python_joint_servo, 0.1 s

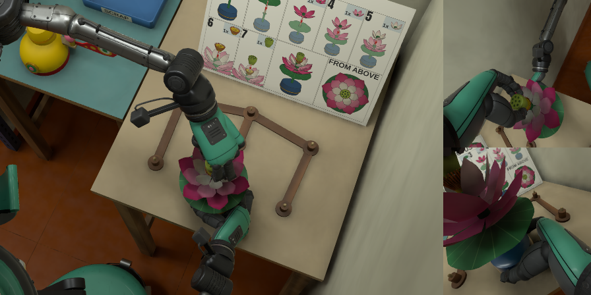R joints 42 4 -70 68 64 -18 40, 441 246 28, -28 80 -53, 95 33 -1, 84, tips 16 -4 124, 24 96 126, 6 96 125, -10 43 56, -22 42 51. L joints 116 78 -116 111 116 -55 -43, 436 256 210, 0 1 -100, -41 91 1, 24, tips 16 -28 124, 24 -67 125, 6 -67 125, -10 -43 56, -22 -42 51. Torso joints 299. Base. Camera 378 -141 1343, 7 35 -93, 99 -17 1
right.servo_j([0.725, 0.075, -1.224, 1.187, 1.111, -0.322, 0.702])
right.gripper.move(0.084)
right.move_thumb(0.016, -0.004, 0.124)
right.move_index(0.024, 0.096, 0.126)
right.move_middle(0.006, 0.096, 0.125)
right.move_ring(-0.010, 0.043, 0.056)
right.move_little(-0.022, 0.042, 0.051)
left.servo_j([2.017, 1.367, -2.025, 1.942, 2.022, -0.954, -0.746])
left.gripper.move(0.024)
left.move_thumb(0.016, -0.028, 0.124)
left.move_index(0.024, -0.067, 0.125)
left.move_middle(0.006, -0.067, 0.125)
left.move_ring(-0.010, -0.043, 0.056)
left.move_little(-0.022, -0.042, 0.051)
torso.move(0.299)
base.move(0.000, 0.000, 0.000)

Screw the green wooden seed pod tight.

right.servo_j([0.725, 0.075, -1.227, 1.182, 1.117, -0.319, 0.694])
right.gripper.move(0.070)
right.move_thumb(0.015, 0.021, 0.125)
right.move_index(0.023, 0.084, 0.127)
right.move_middle(0.006, 0.085, 0.125)
right.move_ring(-0.010, 0.042, 0.056)
right.move_little(-0.021, 0.041, 0.051)
left.servo_j([1.913, 1.197, -1.944, 1.705, 2.280, -1.234, -1.330])
left.gripper.move(0.009)
left.move_thumb(0.016, -0.047, 0.118)
left.move_index(0.023, -0.058, 0.122)
left.move_middle(0.006, -0.057, 0.122)
left.move_ring(-0.011, -0.043, 0.056)
